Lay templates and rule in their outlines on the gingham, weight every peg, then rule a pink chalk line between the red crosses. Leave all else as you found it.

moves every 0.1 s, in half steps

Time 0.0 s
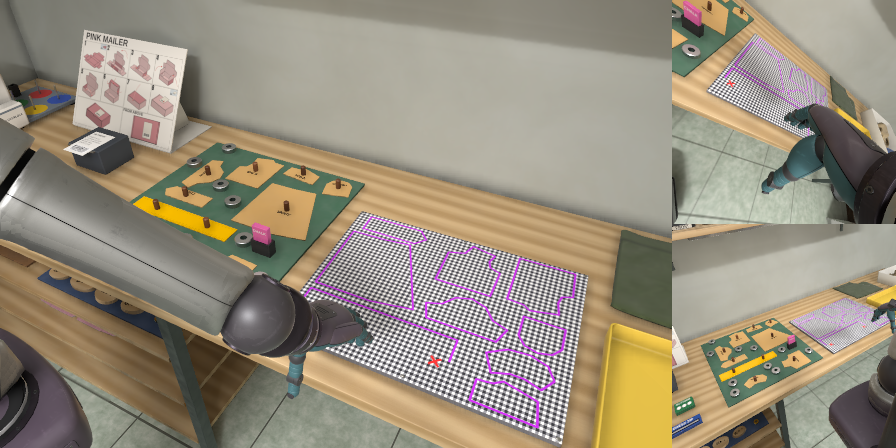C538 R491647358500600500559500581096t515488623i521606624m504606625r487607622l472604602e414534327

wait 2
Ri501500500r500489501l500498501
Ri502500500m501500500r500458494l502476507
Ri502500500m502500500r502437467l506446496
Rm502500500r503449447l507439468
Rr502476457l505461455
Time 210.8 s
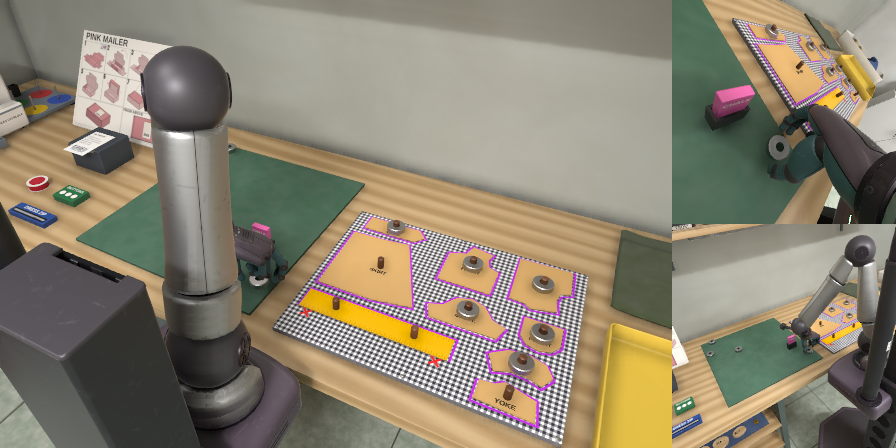C538 R457681437500600500600500502053t515513624i524581625m506580625r490540566l479539560e455559385

R501516497t500512500i500488500m500488500
Rt500511500i500488500m500489500
Rt499500500i500495500m500495500
Rt500502499i500499499m500498499
Rt501511498i499496499m500495498r500500498l500501498
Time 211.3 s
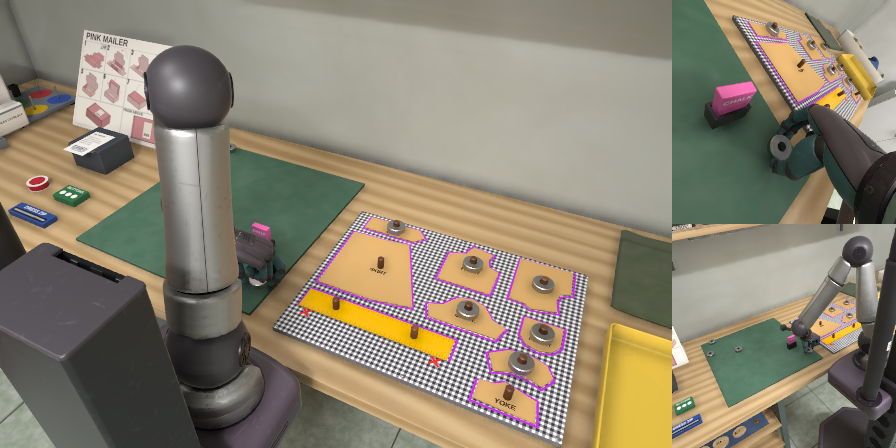C538 R457682437500600500600500502037t515519624i524571625m506571625r490540566l479539559e455560387

Rt502520495i499493498m500492497r500500497l500500497
Rt502522495i499491498m499491497l501500497
R501498497t502521495i499489498m499489497r500500497l501500497
R501492497r500500497
R504480498l500500498
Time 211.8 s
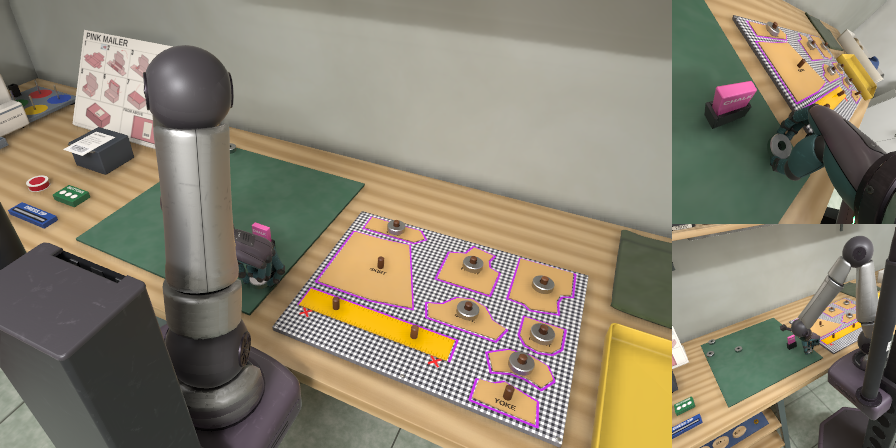C538 R457682436500600500600500502034t515522624i524571625m506570625r490540561l479539555e455560387

R519454502r500500497l500500498
R540430505
R573420508500498500500r500501497l500501498
R606424512
R633446516
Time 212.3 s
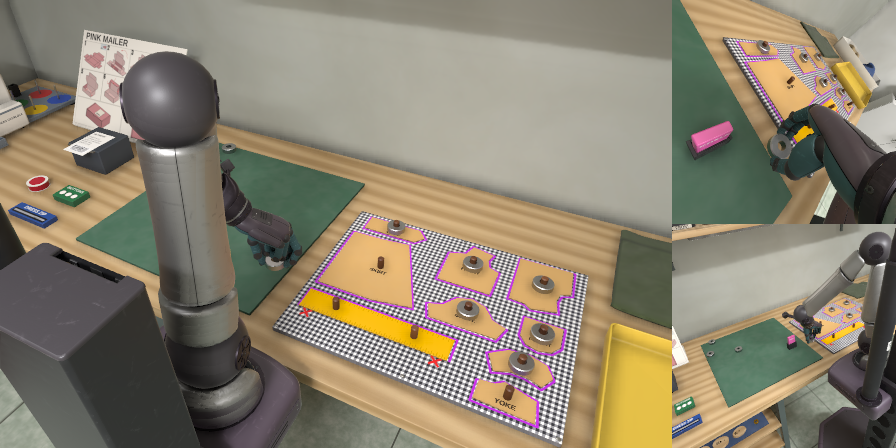C538 R468670438499600500600501503034t516522624i524571626m506570625r490541558l479540552e454557374

R653468520t501521495r499501499l500501499
R664486519
R667494522501498497500
R668498519i498489497r500501499l500501499
R664500519
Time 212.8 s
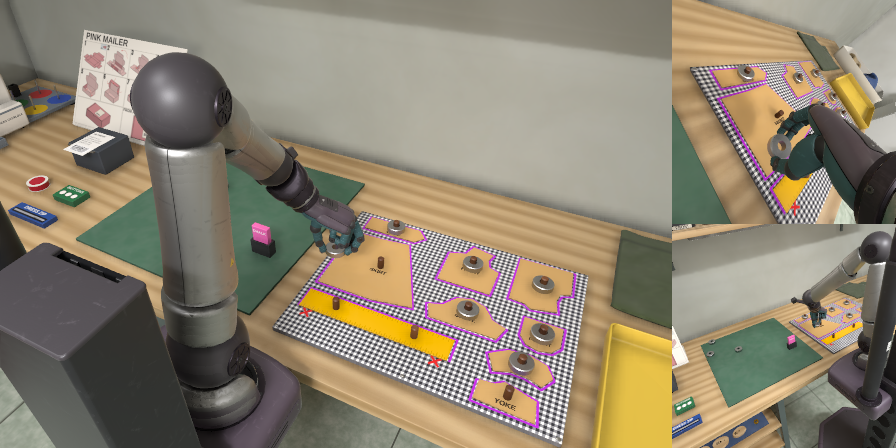C538 R500667443499600500600501504034t515522624i523570625m506570625r490542556l478542551e457557373

R647502516
R623506513
R585516509
R552524505
R526524503500498500500
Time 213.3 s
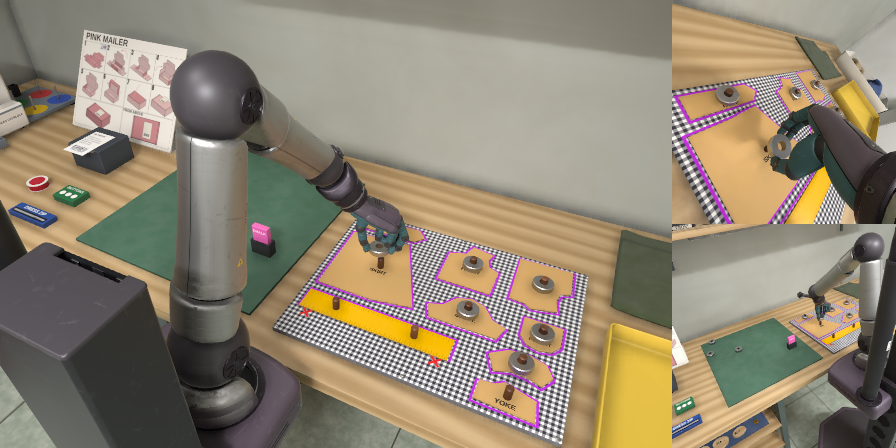C538 R520670445500600500600500504034t515522624i523570625m506570625r490542556l478542551e464559380

R511518499
R504510498
hold
hold
hold
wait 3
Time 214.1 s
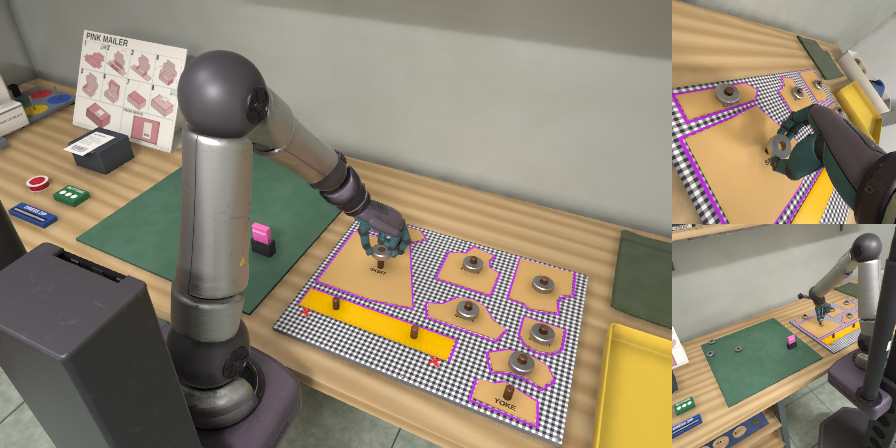C538 R520672445500600500600500505034t515522624i523570625m506570625r490542556l478542551e466560382

R498498496
hold
hold
R499498498
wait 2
R499500498
R502502499
R502506499
R502510499
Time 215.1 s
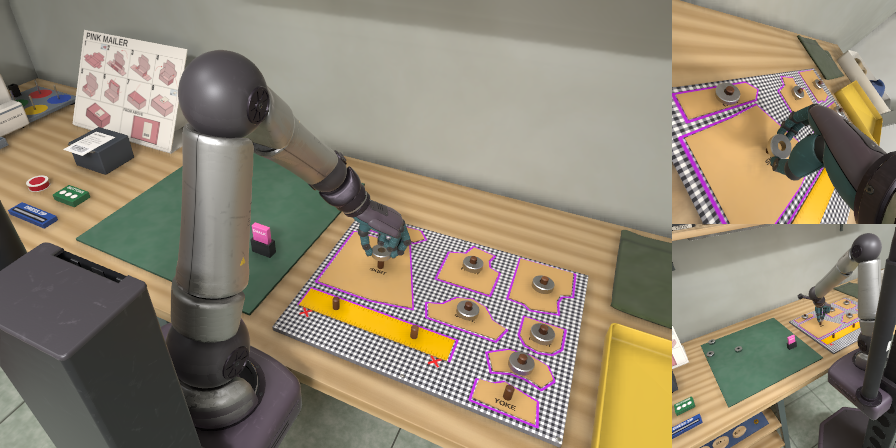C538 R521672445500600500600500505034t515522624i523570625m506570625r490542556l478542551e466560383

R499512498
R499514498
R499512498
R499512498
R499512498
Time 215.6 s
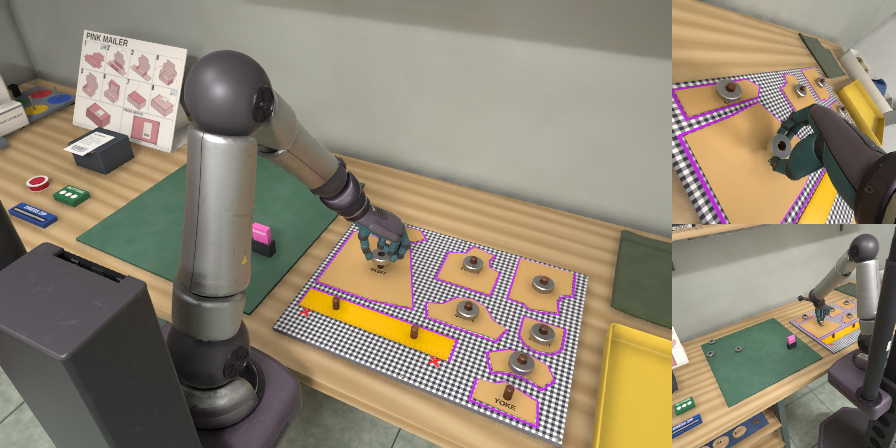C538 R521675445500600500600500505034t515522624i523570625m506570625r490542556l478542551e467561385

R499514498
R499514498
R501514497
R501512497
R501512497t500521495m501490497r500501500
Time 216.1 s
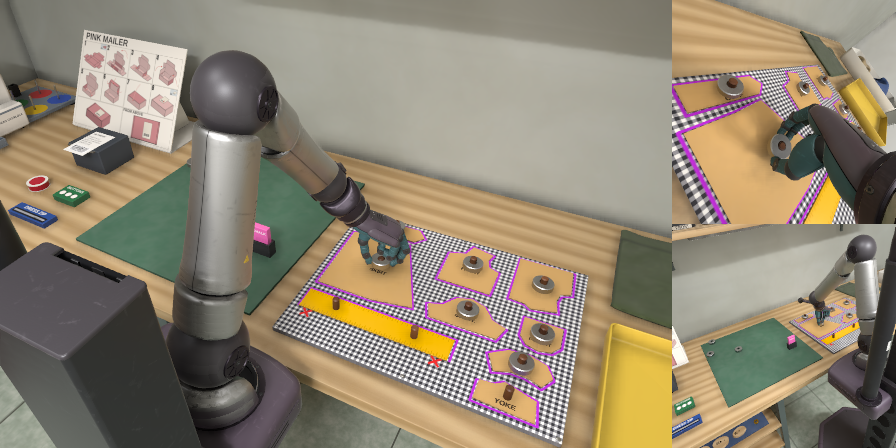C538 R521678445500600500600500505034t515522624i523570625m506570625r490542556l478542551e468561387

R499512498e511504508
R499512498e511504508
R499510498e511504508
R499506498
hold
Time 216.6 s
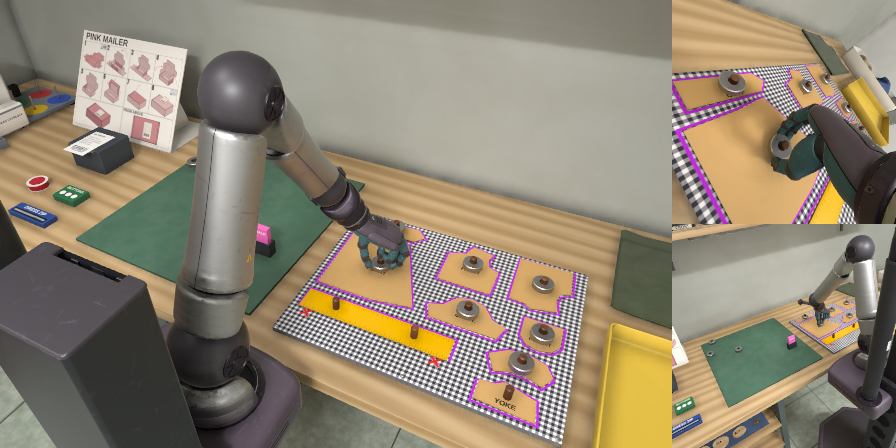C538 R520680445500600500600500505034t514521624i523570625m507570625r490543556l478542551e470562388

R501500497
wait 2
R501502497t501511498i499495499m500495498
Rt500501500i500501500m500500501
R499500498t500498500i500502500m500502500
R499494498t500496500i500504500m500504500
R497474504t500491500i500511500m500513500r500499502l500499501
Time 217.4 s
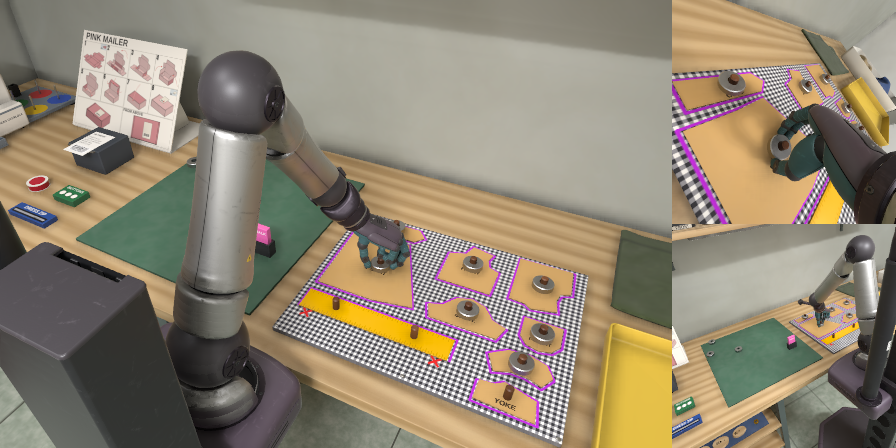C538 R520680445500600500600500505039t514518624i523572625m507572625r490543556l478542551e470562388

R491452513502496499500t501489500i500511500m500515500r500500504l501497503
R476432537502488499500t501493500m500509500r500499504l500499504
R458426563500478500500l500499503
R439440597500466500500r500497504l501499505
R427460622500458500500m500499500r500498504
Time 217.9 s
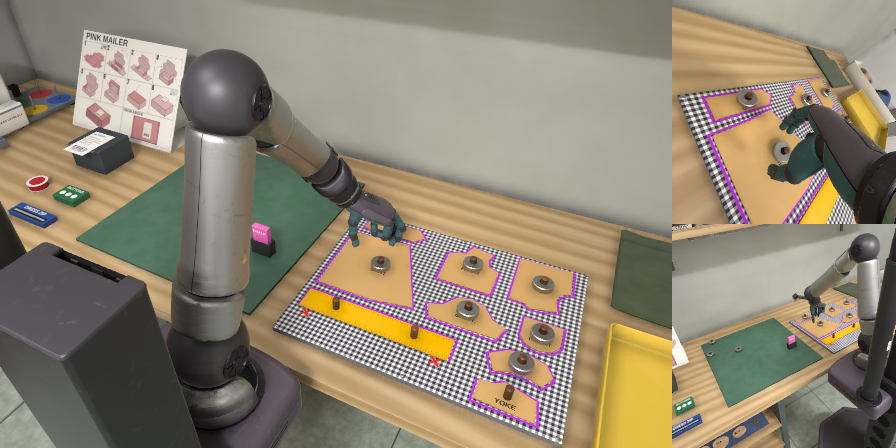C538 R515669454500600500599500514060t515509624i523583625m507585625r490541561l478539556e466560384

R414480637500452500500r500499505l501500504
R411492645500450500500r500500502
R408496647500450500500r500500502
R409498648502450499500e521534572
R408498647503450501500e522540576
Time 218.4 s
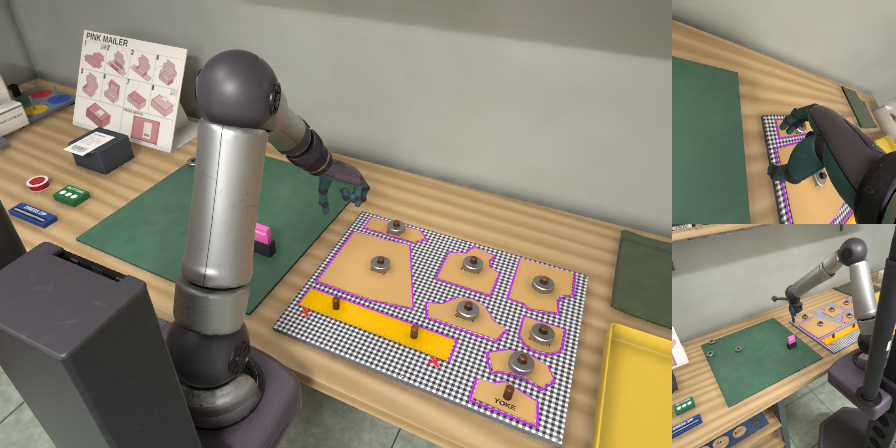C538 R498667483501600499589500546059t515509624i523583625m507584625r490540566l479539559e468564395

R408498647503450501500e521546579
R408498647503450501500
R409498648503450501500
R409498648502450499500
R410498647502450499500
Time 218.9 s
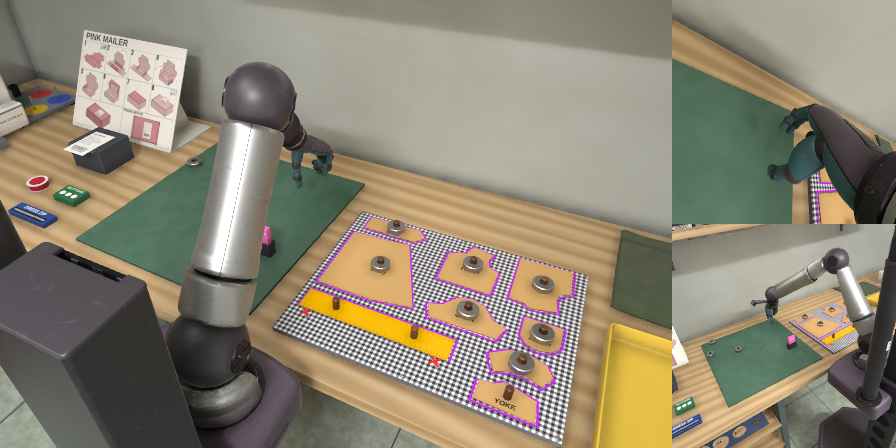C538 R480667512500600500568500573059t515509624i523583625m507584625r490540566l479539560e472574412

R410498647502450499500
R410498647501450502500e506598597
R410498646501450502500e498612599
R415498643503450501500e486624601
R423498628503456501500e470626593
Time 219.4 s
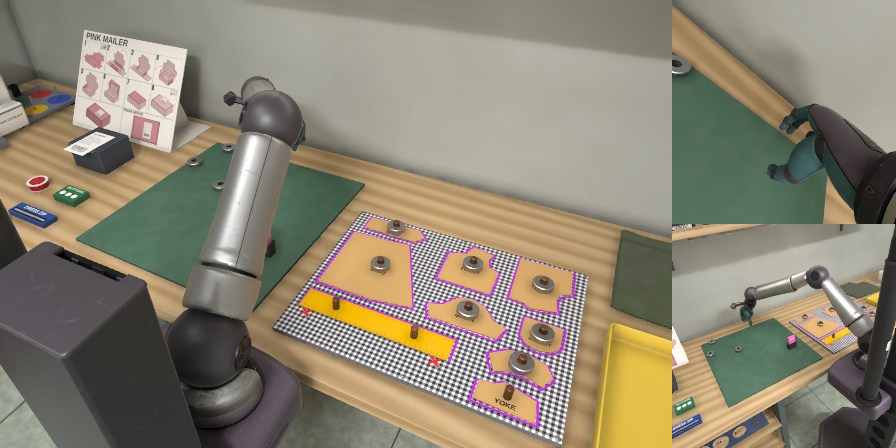C538 R462667542500600499540500592059t515509624i523583625m507584625r490540566l479539560e472594431

R435500608503462501500
R455500576503474501500
R474500546502484499500
R488500521502492499500
hold
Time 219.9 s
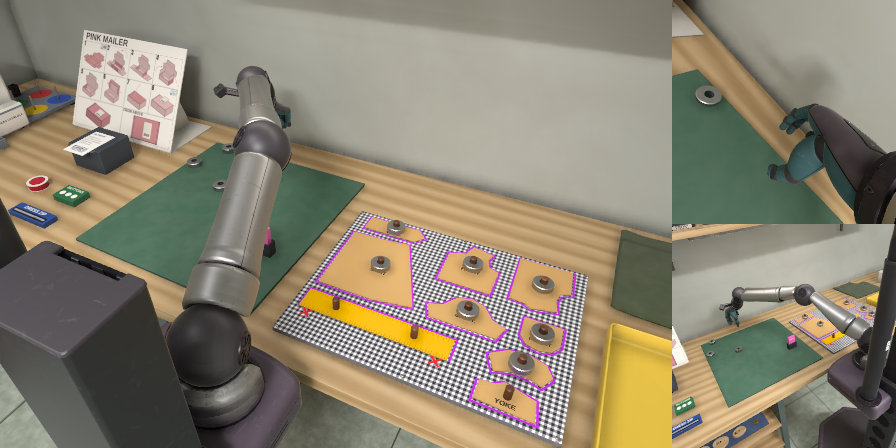C538 R453667558501600500522500597059t515509624i523583625m507584625r490540566l479539560e465611442

hold
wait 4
R501496497
R501494497
hold
hold
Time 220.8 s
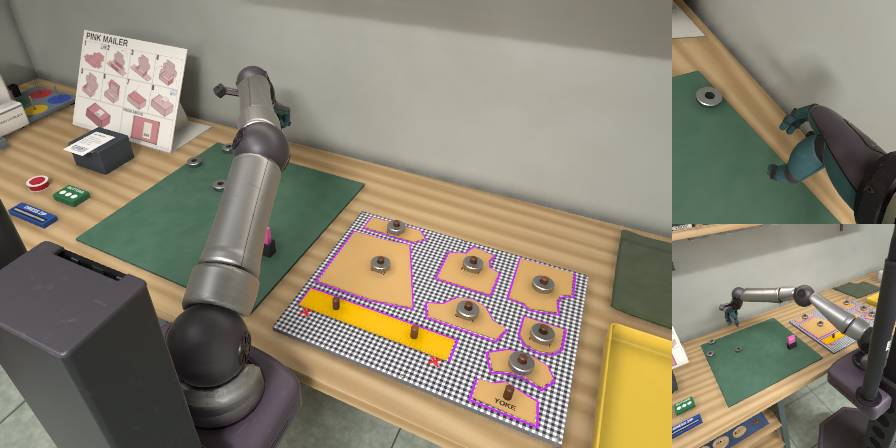C538 R453667558501600500522500598059t515509624i523583625m507584625r490540566l479539560e464611443

hold
B500501500
B500509500
B500523500
B499538500
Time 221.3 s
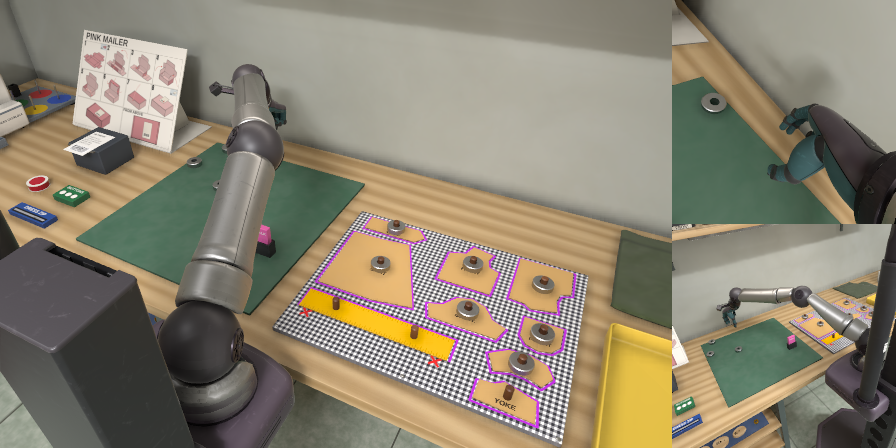C538 R448666561500600501522499598059t515509624i523583625m507584625r490540566l479539560e461611444

B499550500
B499555500
B500554499
B500547499
B500536500
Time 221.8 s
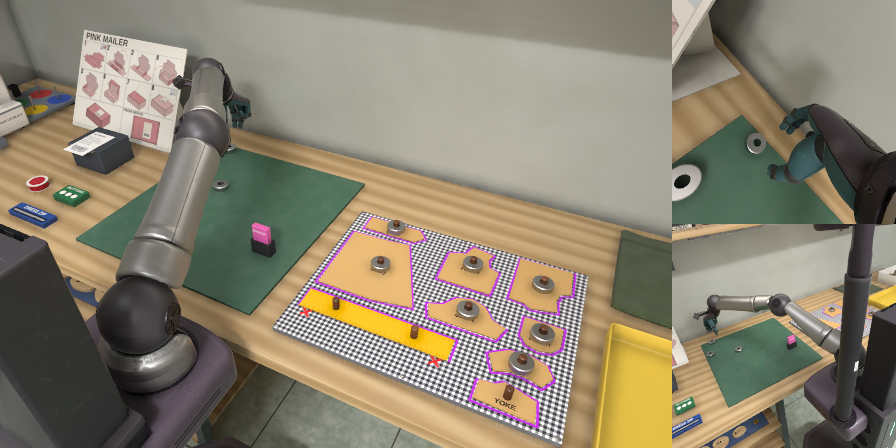C538 R422667574501600500522500598059t515509624i523583625m507584625r490540566l479539560e436611457

B500521500
hold
hold
hold
hold
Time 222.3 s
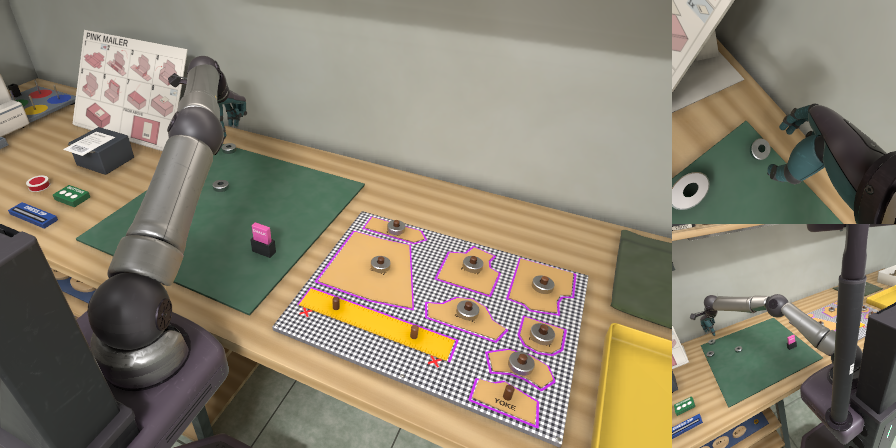C538 R421667575500600500522499598059t515509624i523583625m507584625r490540566l479539560e432611459

hold
hold
hold
R501500497
R499506498
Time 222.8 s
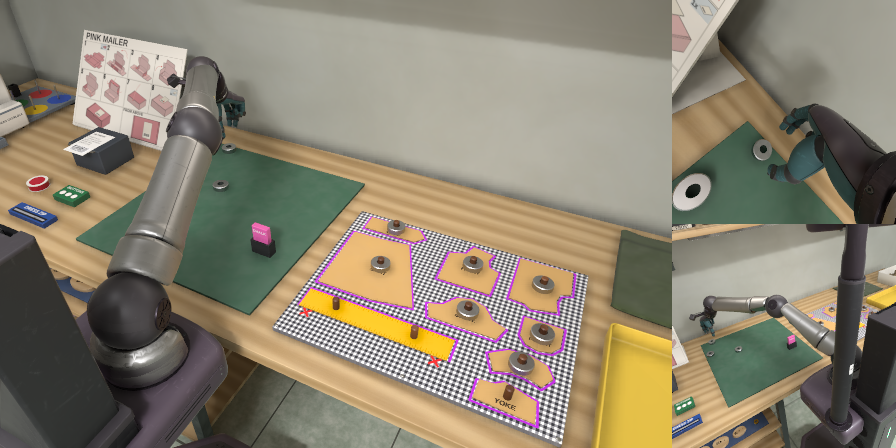C538 R420667575501600500522500598059t515509624i523583625m507584625r490540566l479539560e432611459

R497516499
R496526500
R494534501
R494540501
R496542500
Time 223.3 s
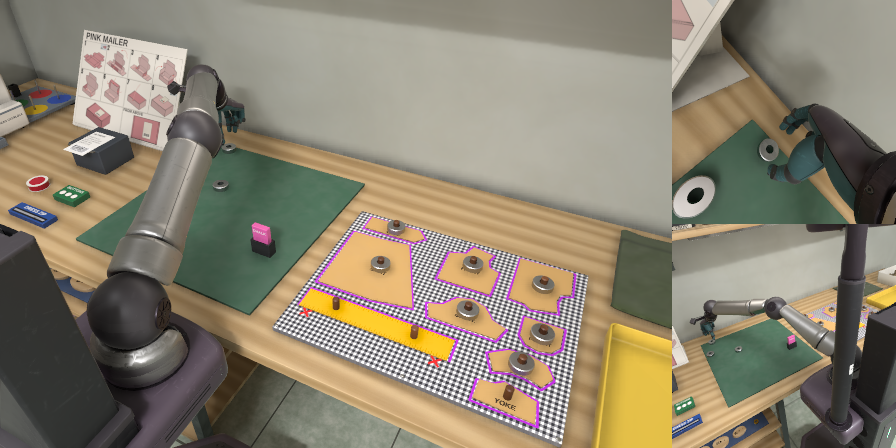C538 R419673576501600500522500598059t515509624i523583625m507584625r490540566l479539560e431614460

R496542497
R497540499
R499540498
R499534498
R501524497
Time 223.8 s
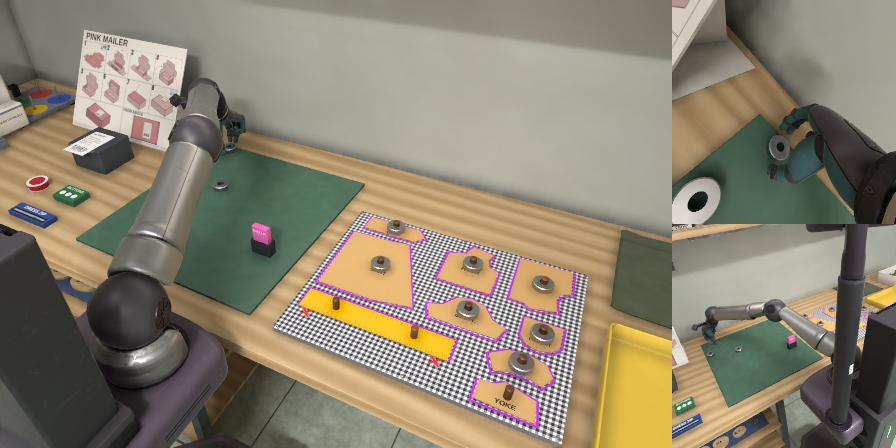C538 R418681576500600500522500598059t515509624i523583625m507584625r490540566l479539560e431616461

R501512497
hold
hold
Rt500506500i500494500m500494500
Rt500512500i500488500m500488500
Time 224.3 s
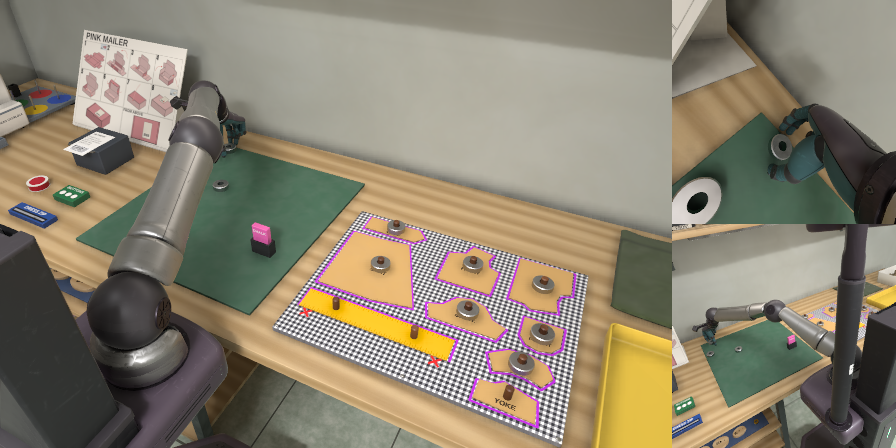C538 R418682576501600500522500598054t515511624i523580625m507581626r490540566l479539560e431617461

Rt500512500i500488500m500488500
Rt500511500i500489500m500489500
Rt500509500i500495500m500494500
Rt501502499i500499499m500498499
Rt501510498i499496499m499495498r500500498l500500498
